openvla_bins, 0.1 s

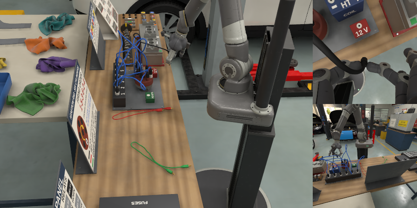R 80 -243 2090, -27 67 69, 39 -58 71, 9, tips 0 -18 158, 30 95 176, 0 13 160, -30 94 176. Base. Camera 1171, 3 -80 -60

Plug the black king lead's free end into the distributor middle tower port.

127 126 124 122 140 132 0 128 128 128 128 128 128 128 128 128 128 128 128 128 128 128
